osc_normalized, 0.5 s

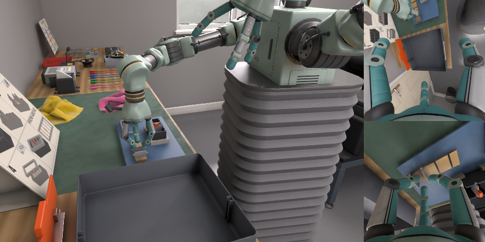R 526 72 67, 0 0 -100, -75 -66 0, 22, tips 0 -19 146, 16 10 146, -16 9 146. L 307 249 394, 40 -16 -90, -85 -43 -30, 142, tips 0 82 147, 71 -41 147, -71 -41 147. Base. Camera 489 844 513, -12 -89 -44, -99 13 1

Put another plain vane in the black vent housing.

[0.003, -0.010, -0.082, -0.008, -0.011, -0.014, 0.82, 0.000, 0.031, 0.000, -0.023, -0.012, 0.000, 0.023, -0.013, 0.000, 0.000, 0.000, 0.000, 0.000, 0.000, 0.000, -1.00, 0.000, 0.000, 0.000, 0.000, 0.000, 0.000, 0.000, 0.000, 0.000, 0.000, 0.000, 0.000]
